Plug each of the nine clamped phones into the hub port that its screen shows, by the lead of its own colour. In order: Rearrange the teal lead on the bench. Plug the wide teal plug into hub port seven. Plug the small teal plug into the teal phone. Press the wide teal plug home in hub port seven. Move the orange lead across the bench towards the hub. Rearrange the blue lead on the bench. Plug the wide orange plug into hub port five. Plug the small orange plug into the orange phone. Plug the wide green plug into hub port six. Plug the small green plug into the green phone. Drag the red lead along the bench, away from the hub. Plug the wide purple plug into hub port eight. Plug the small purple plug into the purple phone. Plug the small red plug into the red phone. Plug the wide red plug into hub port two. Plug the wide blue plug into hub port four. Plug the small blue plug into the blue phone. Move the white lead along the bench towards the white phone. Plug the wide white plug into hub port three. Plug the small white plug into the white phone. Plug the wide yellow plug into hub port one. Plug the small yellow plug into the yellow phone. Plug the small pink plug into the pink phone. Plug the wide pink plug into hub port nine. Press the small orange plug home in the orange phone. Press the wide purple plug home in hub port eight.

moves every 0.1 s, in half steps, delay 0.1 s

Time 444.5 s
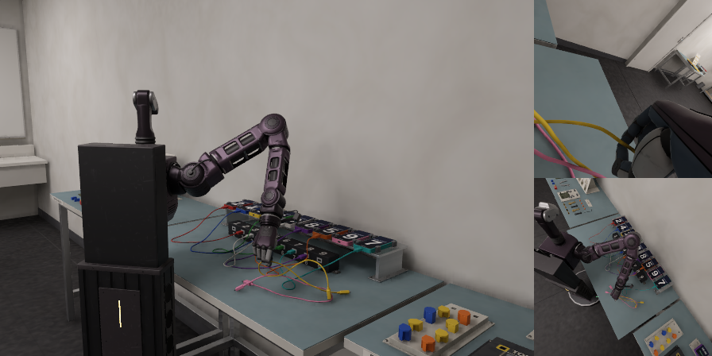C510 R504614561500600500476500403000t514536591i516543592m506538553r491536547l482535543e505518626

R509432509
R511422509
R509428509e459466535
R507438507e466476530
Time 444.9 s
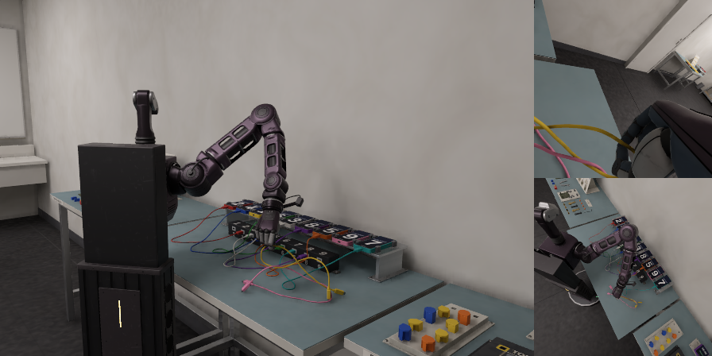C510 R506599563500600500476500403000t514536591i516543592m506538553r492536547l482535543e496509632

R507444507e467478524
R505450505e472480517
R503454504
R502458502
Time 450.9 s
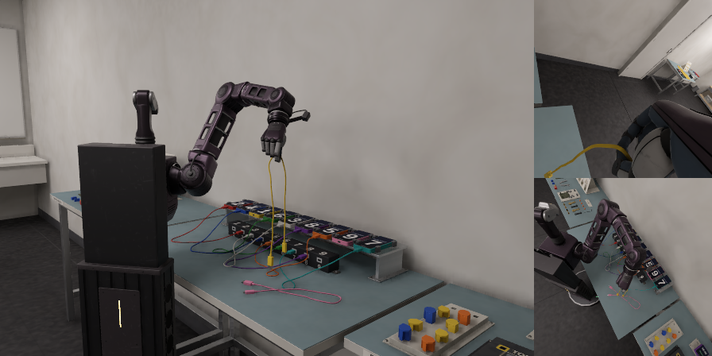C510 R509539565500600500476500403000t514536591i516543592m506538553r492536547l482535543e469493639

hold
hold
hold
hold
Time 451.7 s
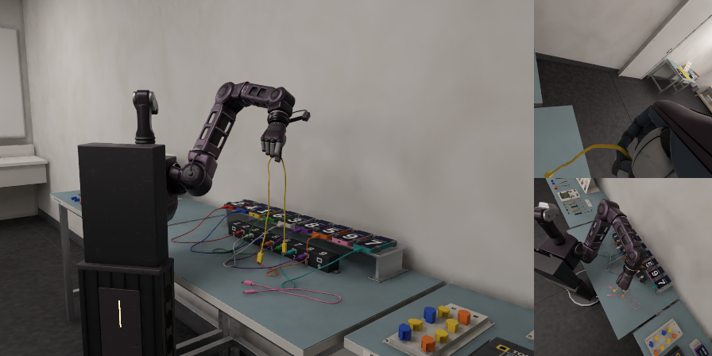C510 R509539565500600500476500403000t514536591i516543592m506538553r492536547l482535543e469493639

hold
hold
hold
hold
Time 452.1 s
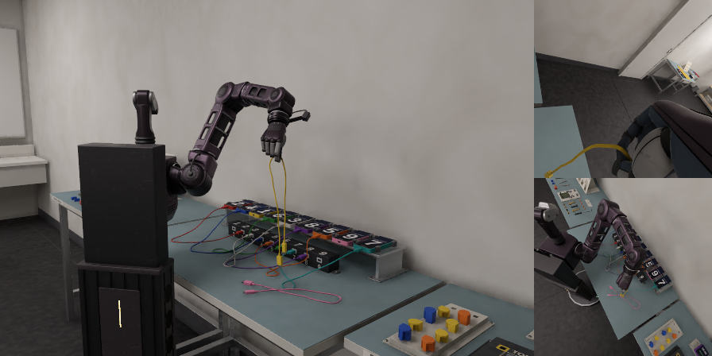C510 R509539565500600500476500403000t514536591i516543592m506538553r492536547l482535543e469493639

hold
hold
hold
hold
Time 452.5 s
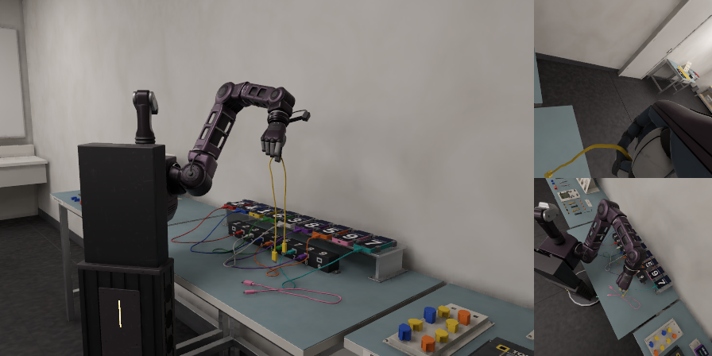C510 R509539565500600500476500403000t514536591i516543592m506538553r492536547l482535543e469493639

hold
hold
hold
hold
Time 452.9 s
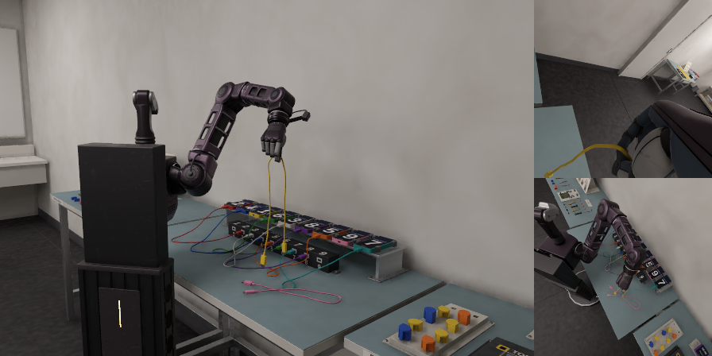C510 R509539565500600500476500403000t514536591i516543592m506538553r492536547l482535543e469493639

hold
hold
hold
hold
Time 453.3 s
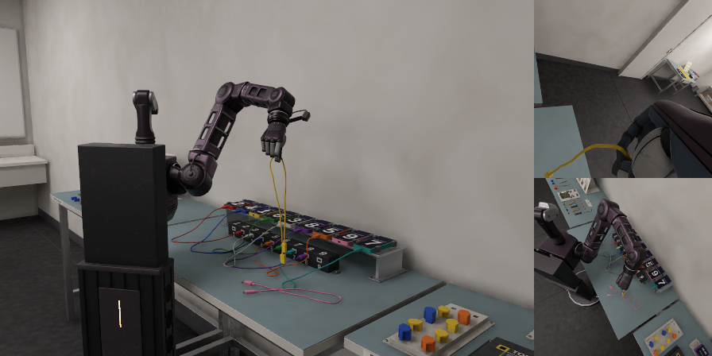C510 R509539565500600500476500403000t514536591i516543592m506538553r492536547l482535543e469493639

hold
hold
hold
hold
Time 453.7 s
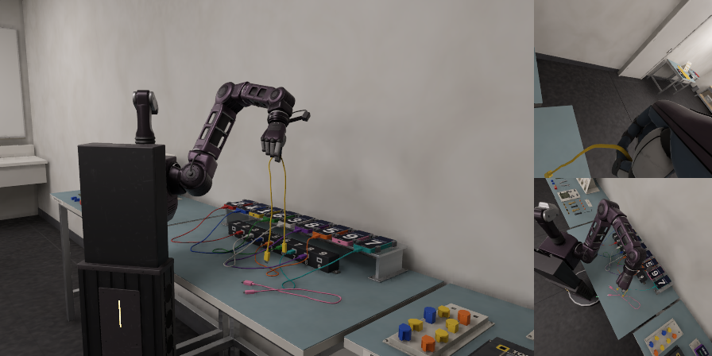C510 R509539565500600500476500403000t514536591i516543592m506538553r492536547l482535543e469493639

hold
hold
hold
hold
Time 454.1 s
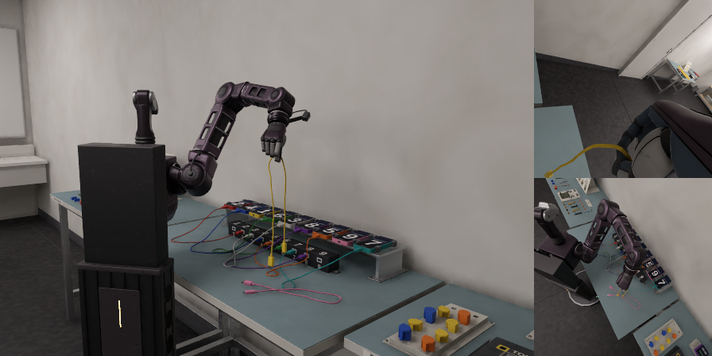C510 R509539565500600500476500403000t514536591i516543592m506538553r492536547l482535543e469493639

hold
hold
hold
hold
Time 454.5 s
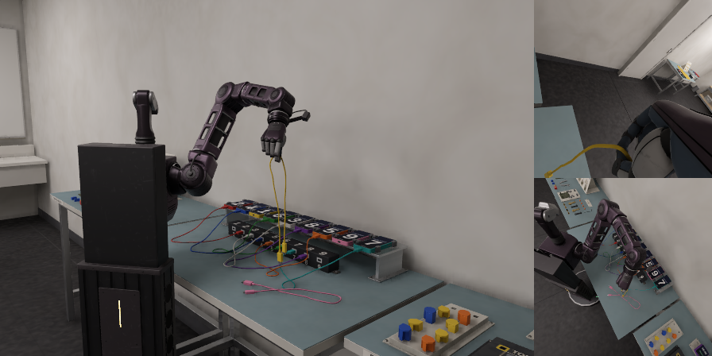C510 R509539565500600500476500403000t514536591i516543592m506538553r492536547l482535543e469493639

B500503502
B500510507
B501520514
B502531521
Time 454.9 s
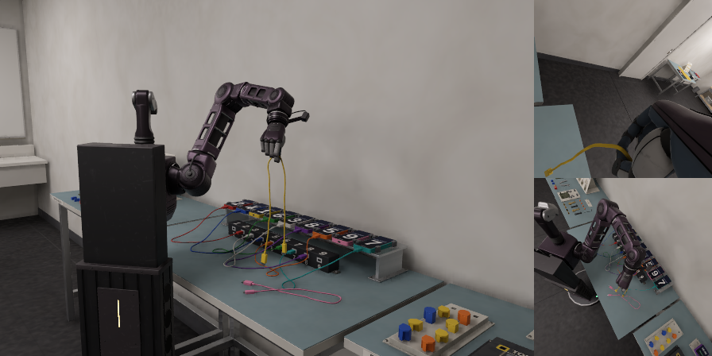C510 R507539568499600501478500402000t514536591i516543592m506538553r492536547l482535543e464493642

R489496505498500498500 B502541528
B502550534
B502556539
B502562543
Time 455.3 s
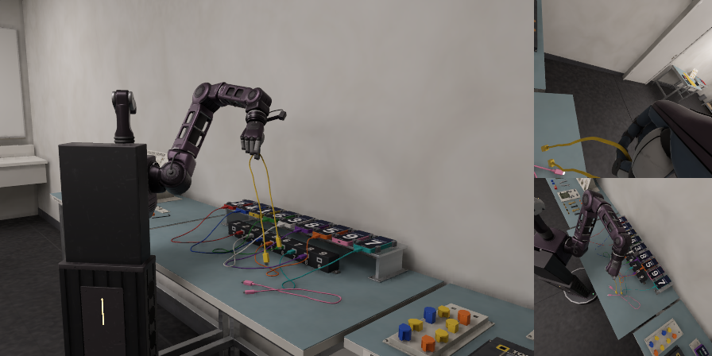C510 R488539583500600500488500401000t514536591i516543592m506538553r492536547l482535543e438493652

B502565545
B502568547
B502567547
B502566547
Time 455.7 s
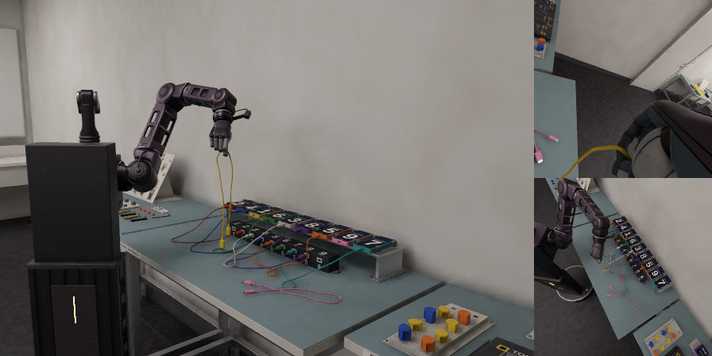C510 R461539600500600500502500400000t514536591i516543592m506538553r492536547l482535543e403493662

B502562544
B502558540
B502551535
B502544530
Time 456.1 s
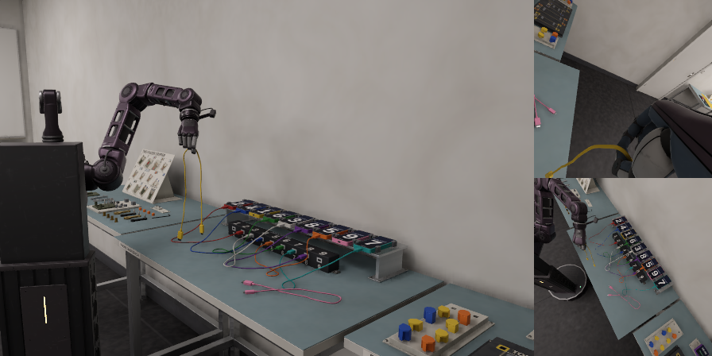C510 R435539612500600500514500401000t514536591i516543592m506538553r492536547l482535543e371493666

B501533523
B501523516
B501514510
hold
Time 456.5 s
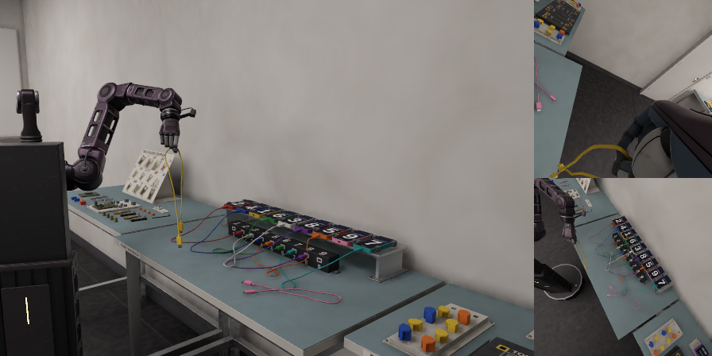C510 R424538616501600500519500402000t514536591i516543592m506538553r492536547l482535543e356493666

hold
hold
R498498500
hold
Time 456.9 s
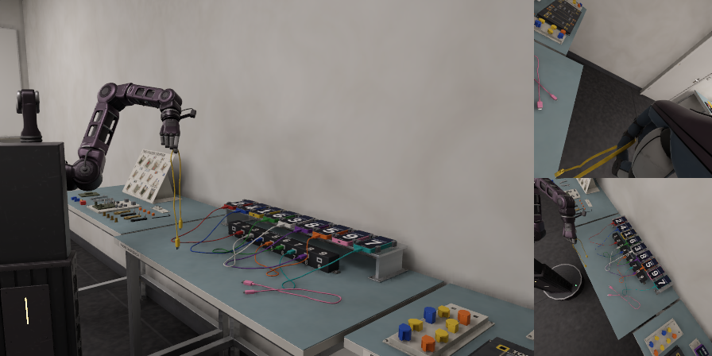C510 R425539616500600500519500402000t514536591i516543592m506538553r492536547l482535543e356493666

hold
hold
hold
hold
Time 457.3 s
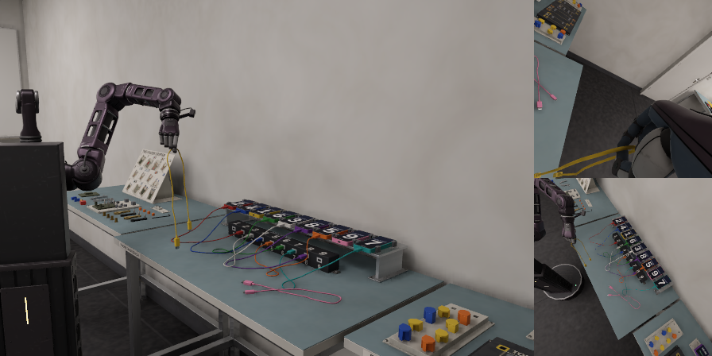C510 R424538616500600500519500402000t514536591i516543592m506538553r492536547l482535543e356493666

hold
R483498526500494500500e483514526
R469498557500488500500e460522543
R458498579500484500500e440522543
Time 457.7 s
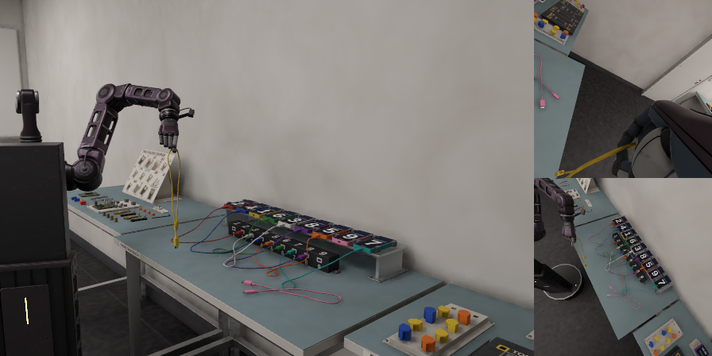C510 R421538621500600500523500403000t514536591i516543592m506538553r492536547l482535543e352495671

R453500587500482500500
R451500589500482500500
R451498587500482500500e430532532
R453498589502480500500e438550545
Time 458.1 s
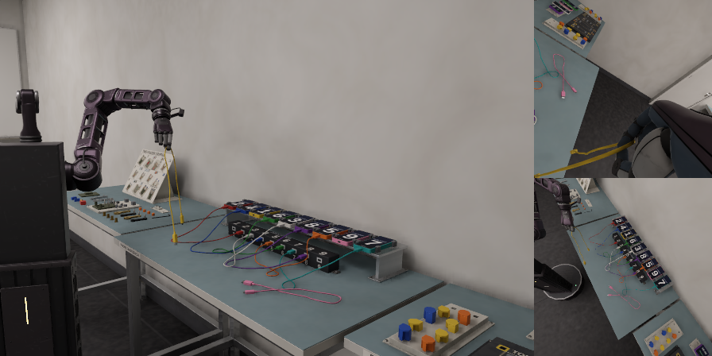C510 R411538640501600499536499407000t514536591i516543592m506538553r492536547l482535543e336501679

R453498589502480502500e449564552
R453498589502480502500e455572553
R453500589502480500500e460576547
R455506585500480500500e453552522
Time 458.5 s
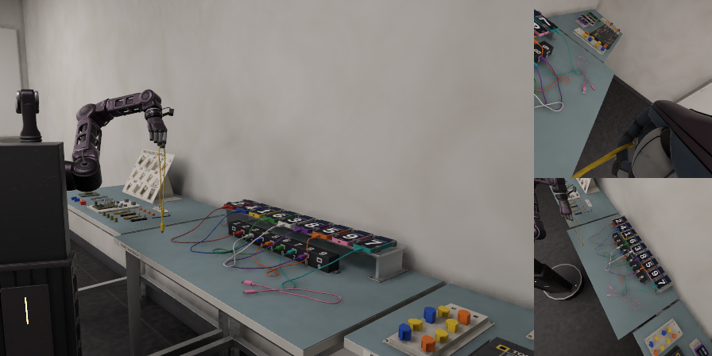C510 R401539660501600500550500413000t514536591i516543592m506538553r492536547l482535543e325516690

R460516578500482500500e446518493
R486536531502488500500e472514499
R514554482e511530522
R534552456e536534533
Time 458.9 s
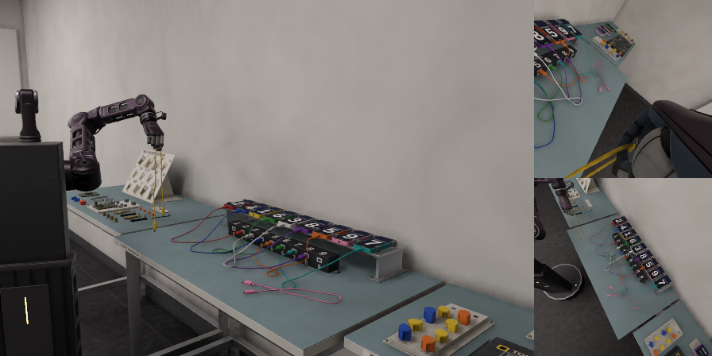C510 R398546667500600500558500418000t514536591i516543592m506538553r492536547l482535543e319522691

R536538450e545524528
R533530446e543500513
R529526445
R531528447
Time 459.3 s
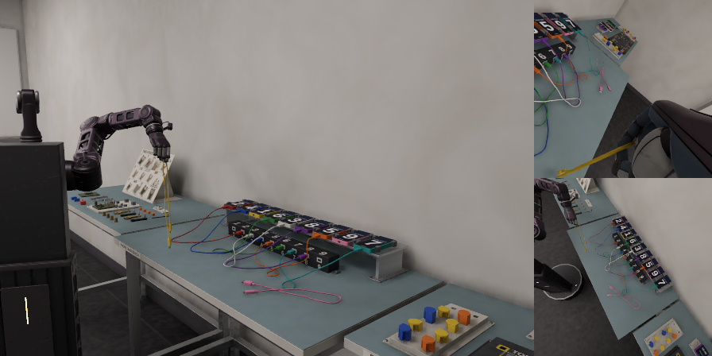C510 R406554657500600500557500418000t514536591i516543592m506538553r492536547l482535543e328523695

R532532450
R532534452
R530534451
R528534453
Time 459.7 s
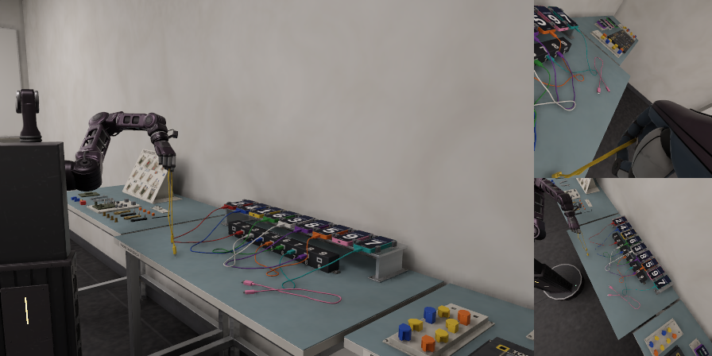C510 R413561647500600500557500418000t514536591i516543592m506538553r492536547l482535543e338519694

R528538453
R530540455
R530540455
R527540457e555462464
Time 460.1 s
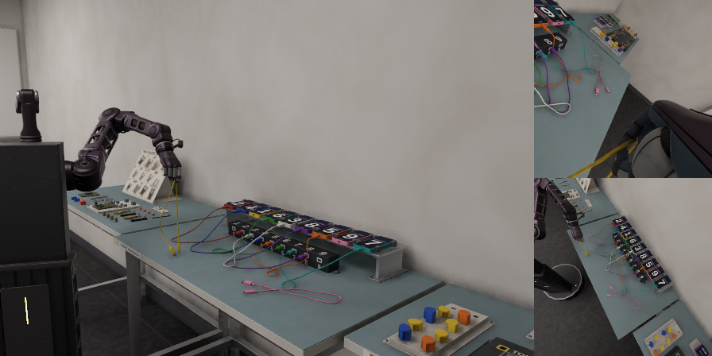C510 R420570637500600500557500418000t514536591i516543592m506538553r492536547l482535543e350514691

R525542457e554450452
R525544457e561454447
R525546459e565464448
R525546461e567476450
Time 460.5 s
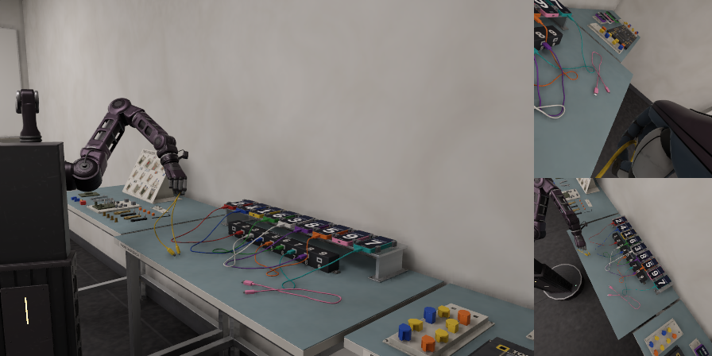C510 R426580628500600500557500418000t514536591i516543592m506538553r492536547l482535543e363505680

R525546463
R524548465
R523548464
R521550464
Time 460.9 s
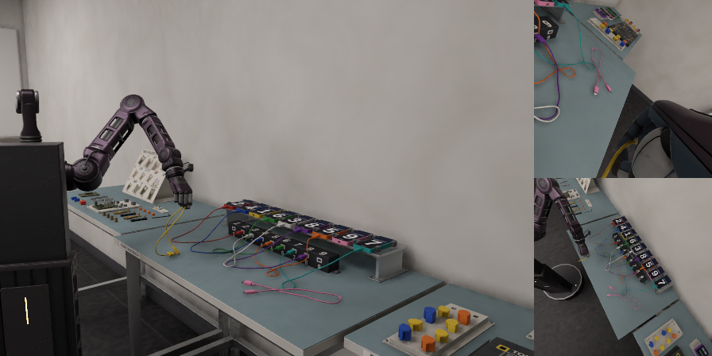C510 R432590620500600500557500418000t514536591i516543592m506538553r492536547l482535543e377503671

R520550466
R522550466
R520552466
R520554468
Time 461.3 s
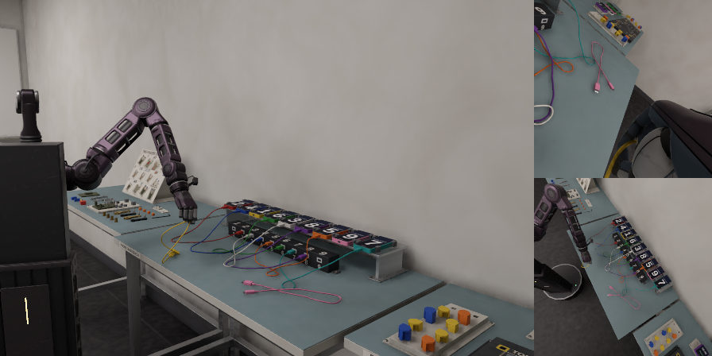C510 R437602613500600500557500418000t514536591i516543592m506538553r492536547l482535543e391507661

R518556472
R518556472e554544472
R515556474
R515558476
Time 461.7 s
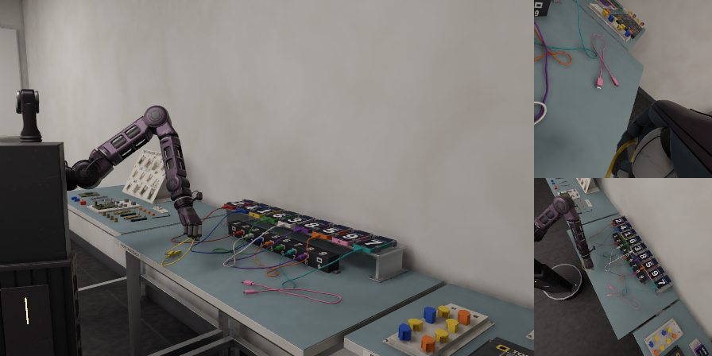C510 R442614606500600500557500418000t514536591i516543592m506538553r492536547l482535543e403515654

R515558478e542556483
R513560477e539562491
R511558479e535562494
R508556485e529560495
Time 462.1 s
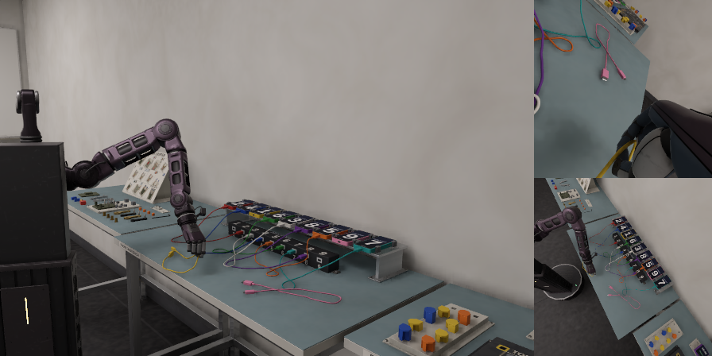C510 R445627602500600500557500418000t514536591i516543592m506538553r492536547l482535543e411528651

R508552487e525558495
R505542491e518548500
R503530492e512538503
R500516496
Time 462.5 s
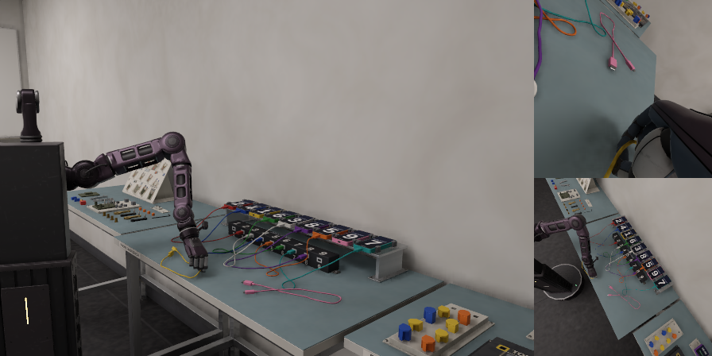C510 R447637599500600500557500418000t514536591i516543592m506538553r492536547l482535543e415538650

R498504500
hold
hold
hold
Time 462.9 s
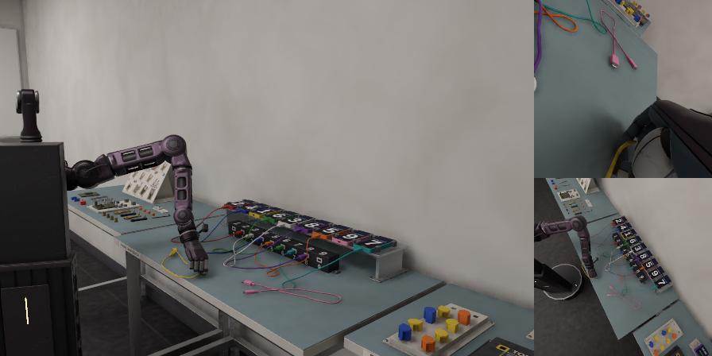C510 R447637599500600500557500418000t514536591i516543592m506538553r492536547l482535543e415539651

hold
hold
R500496502
hold
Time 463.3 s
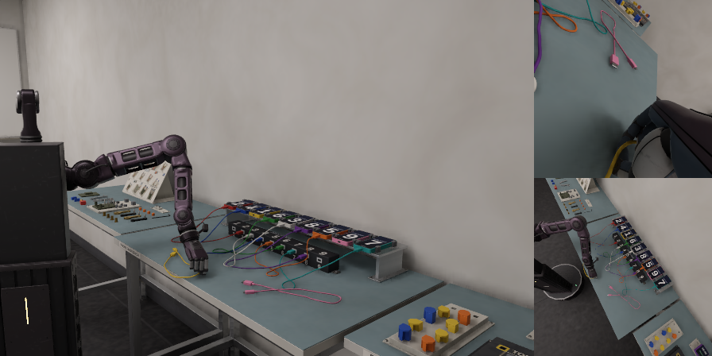C510 R447637599500600500557500418000t514536591i516543592m506538553r492536547l482535543e415538651

R498498502
hold
Rt504515489
Rt502507495i502493494m500500502r500499501l500500501
Rt500492500i499510499m500500504r500499503l500499502
Rt500481500i498521500m499499508r500498507l501498506
Rt499479500i497522500r500499505l500499504
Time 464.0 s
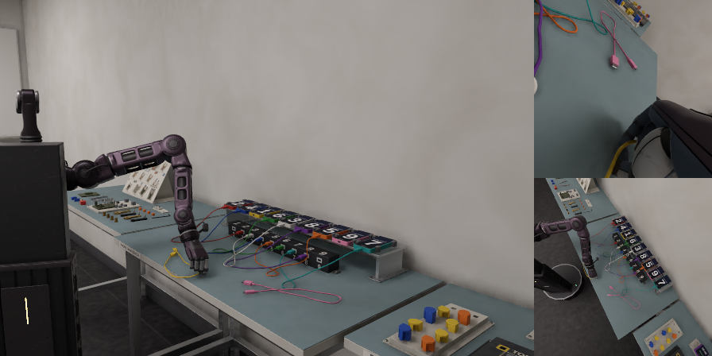C510 R447637599500600500557500418000t514533590i516546591m506537556r492535549l482535544e415538651

Rt499483500
Ri499506500m500500502r500500502l500500501
Rt500497500l500500501
Rm500500501r500500502
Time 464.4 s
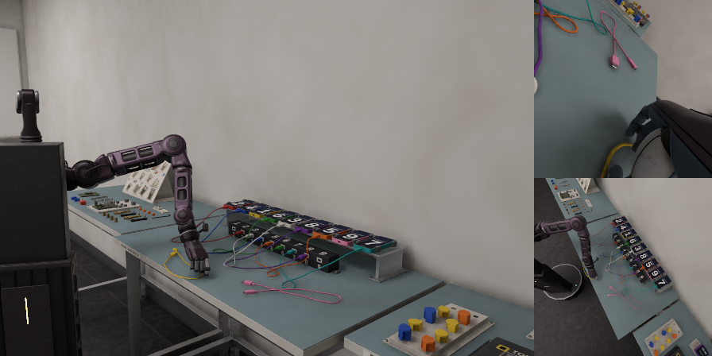C510 R447637599500600500557500418025t513513591i513566591m505536562r492534554l482534548e415538651

Rl500500501
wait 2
R498496500
R498486500
R498472500
R496460500e489474507
